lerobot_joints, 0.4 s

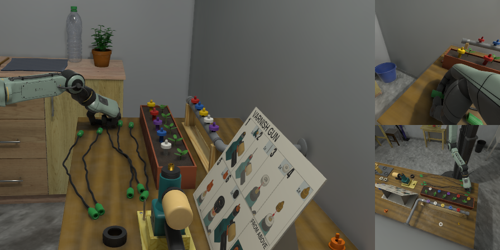R joints -93 1 90 3 -46 35, 4 543 -1, -40 18 -90, 41 91 0, 3, tips 22 39 128, 24 69 129, 8 52 87, -13 48 77. Torso joints 726. Base. Camera 1332 -272 564, -69 64 -33, 66 74 7
{"j1.pos": -92.8, "j2.pos": 0.6, "j3.pos": 89.5, "j4.pos": 3.2, "j5.pos": -46.0, "j6.pos": 34.8, "grip.pos": 3, "thumb_x.pos": 22.2, "thumb_y.pos": 38.8, "thumb_z.pos": 127.5, "index_x.pos": 24.4, "index_y.pos": 69.5, "index_z.pos": 129.5, "middle_x.pos": 7.9, "middle_y.pos": 52.2, "middle_z.pos": 86.6, "ring_x.pos": -13.2, "ring_y.pos": 48.2, "ring_z.pos": 76.7, "t1.pos": 725.8, "forward.pos": 0.0, "left.pos": 0.0, "turn_left.pos": 0.0}

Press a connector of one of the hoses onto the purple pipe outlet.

{"j1.pos": -92.8, "j2.pos": 0.5, "j3.pos": 91.2, "j4.pos": 3.1, "j5.pos": -47.6, "j6.pos": 35.0, "grip.pos": 0, "thumb_x.pos": 24.3, "thumb_y.pos": 53.6, "thumb_z.pos": 121.1, "index_x.pos": 27.5, "index_y.pos": 56.3, "index_z.pos": 122.6, "middle_x.pos": 7.9, "middle_y.pos": 52.1, "middle_z.pos": 80.4, "ring_x.pos": -13.2, "ring_y.pos": 48.7, "ring_z.pos": 71.4, "t1.pos": 725.8, "forward.pos": -0.1, "left.pos": 0.0, "turn_left.pos": 0.0}
